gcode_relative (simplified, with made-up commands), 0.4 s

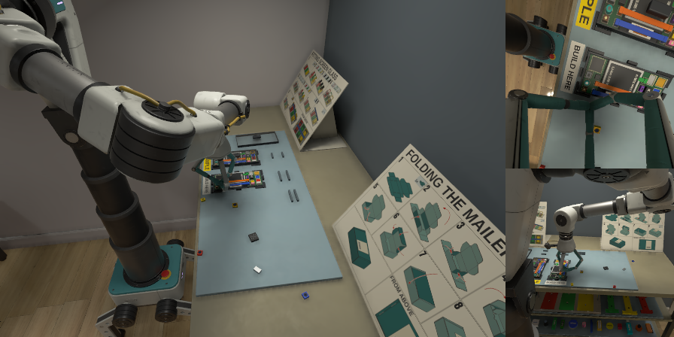R 382 -82 22, 0 0 -100, 98 -22 0, 0, tips 0 -6 165, 5 3 165, -5 3 166. Base. Camera 432 -774 633, 6 79 -61, 99 -11 -4

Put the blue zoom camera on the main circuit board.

G91 G1 X41.0 Y-79.8 Z-0.2 A0.1 B0.2 C-31.9 S24.0
M100 (thumb) 0.0 -5.0 1.4
M100 (index) 5.1 2.9 2.0
M100 (middle) -5.1 2.8 1.5
